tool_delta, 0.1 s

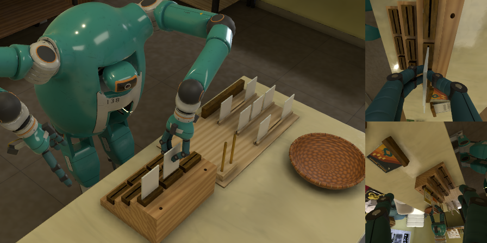R -271 931 930, 46 88 14, -31 1 95, 126, tips 0 -75 146, 12 74 147, -12 74 147. L 22 1041 1079, -18 98 -12, 76 6 -65, 0, tips 0 8 144, 12 -7 146, -12 -7 146. Base. Camera 2025, 3 64 77, 100 -5 0

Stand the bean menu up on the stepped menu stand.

R500500500t500500500i500500500m500500500 L501499504499501500501t500478486i500518491m500518491
